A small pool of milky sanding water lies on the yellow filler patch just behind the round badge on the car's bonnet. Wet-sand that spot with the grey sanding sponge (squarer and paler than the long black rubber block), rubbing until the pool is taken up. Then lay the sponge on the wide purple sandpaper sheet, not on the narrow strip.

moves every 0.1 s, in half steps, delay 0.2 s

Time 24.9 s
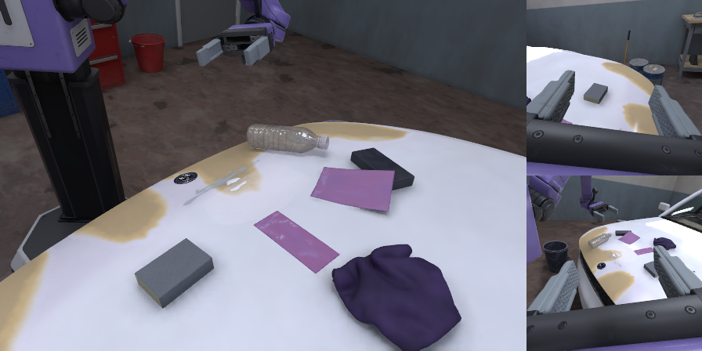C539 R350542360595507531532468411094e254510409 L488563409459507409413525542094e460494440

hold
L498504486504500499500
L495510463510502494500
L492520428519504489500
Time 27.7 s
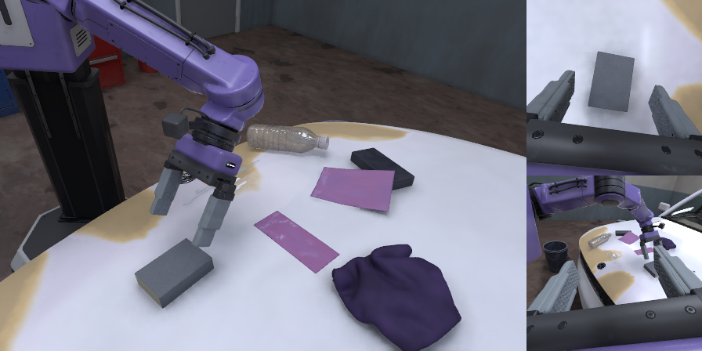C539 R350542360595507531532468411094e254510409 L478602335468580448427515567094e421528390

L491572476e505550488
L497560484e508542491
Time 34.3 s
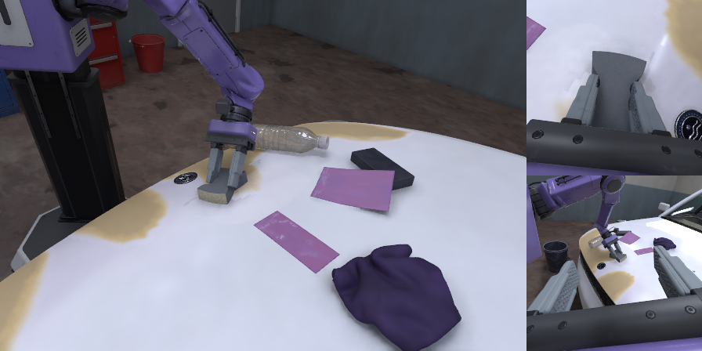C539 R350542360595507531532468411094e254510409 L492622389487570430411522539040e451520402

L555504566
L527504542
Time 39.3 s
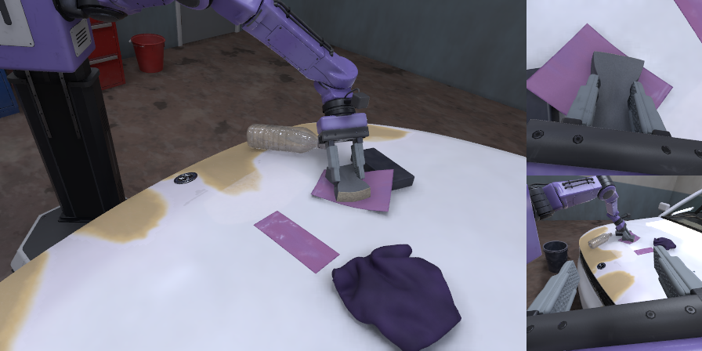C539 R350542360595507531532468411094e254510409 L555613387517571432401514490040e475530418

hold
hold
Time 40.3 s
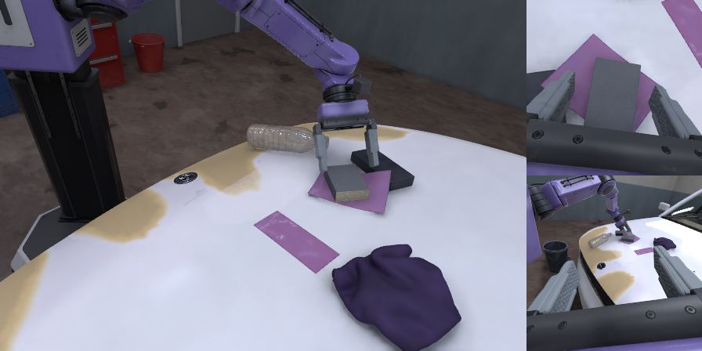C539 R350542360595507531532468411094e254510409 L554602391517571432401513490094e471523417

L483426567e480450519
L486442558
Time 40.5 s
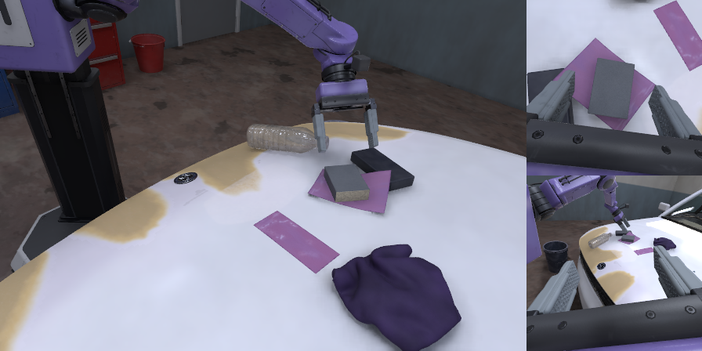C539 R350542360595507531532468411094e254510409 L552593396517571432401513489094e469517419

L491466539
hold
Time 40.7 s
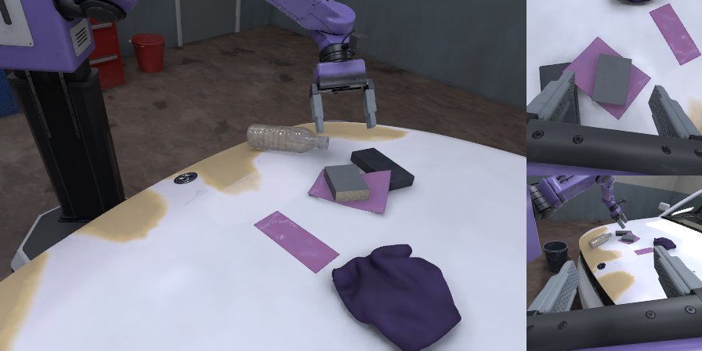C539 R350542360595507531532468411094e254510409 L550587402517571432402514489094e467513420

hold
hold
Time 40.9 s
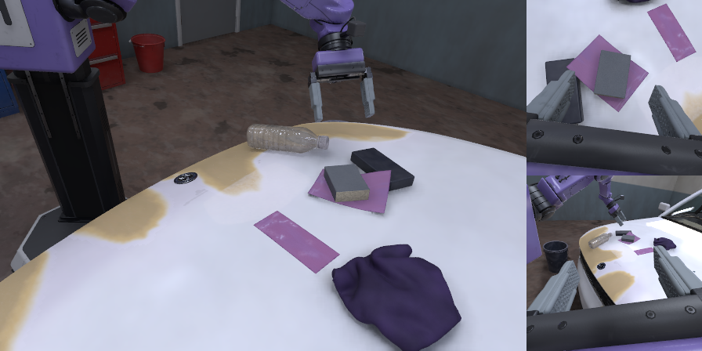C539 R350542360595507531532468411094e254510409 L550585404517571432401513489094e467511421

hold
hold
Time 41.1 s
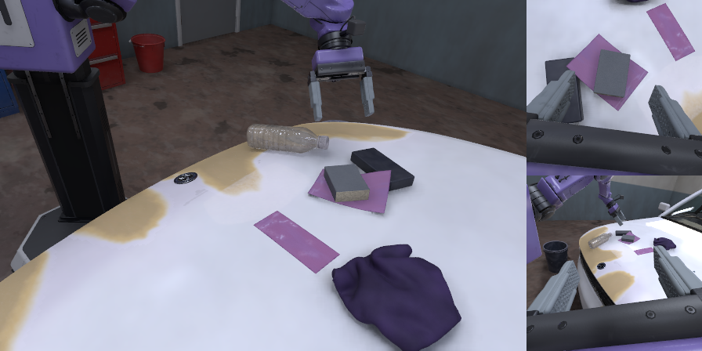C539 R350542360595507531532468411094e254510409 L550586404517571432401513489094e467512421

hold
hold
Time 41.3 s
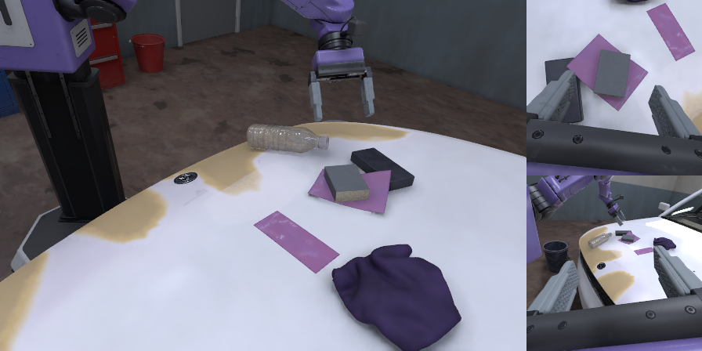C539 R350542360595507531532468411094e254510409 L550586404517571432401513490094e467512421

hold
hold
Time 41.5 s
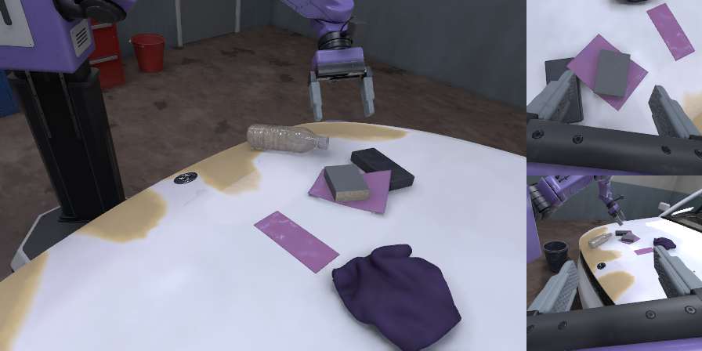C539 R350542360595507531532468411094e254510409 L550586404517571432401513490094e467512421

hold
hold
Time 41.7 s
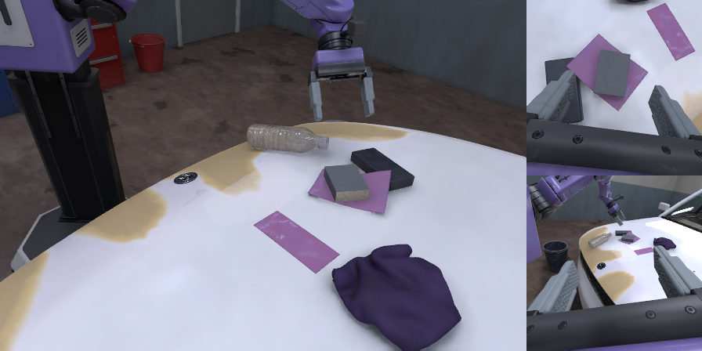C539 R350542360595507531532468411094e254510409 L550586404517571432401513490094e467512421

hold
hold
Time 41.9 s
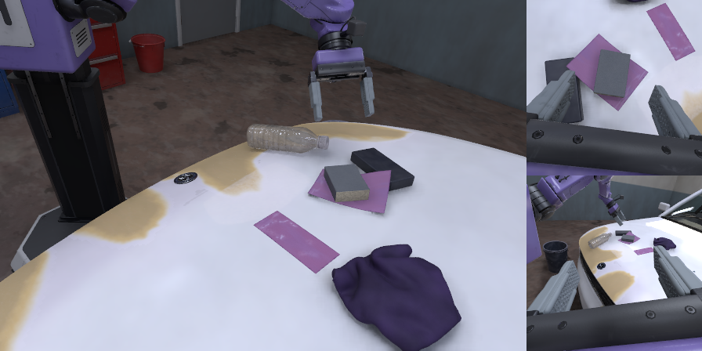C539 R350542360595507531532468411094e254510409 L550586404517571432401513490094e467512421

hold
hold
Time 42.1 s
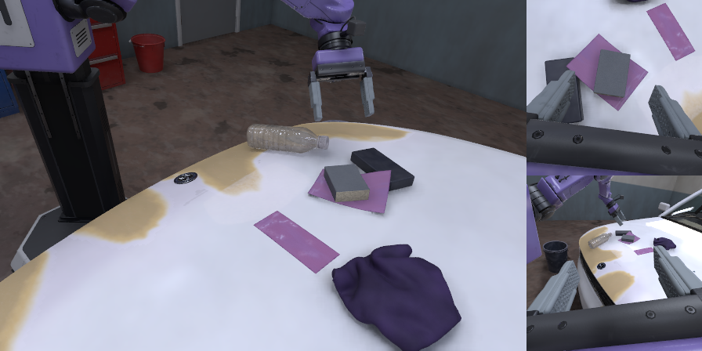C539 R350542360595507531532468411094e254510409 L550586404517571432401513490094e467512421

hold
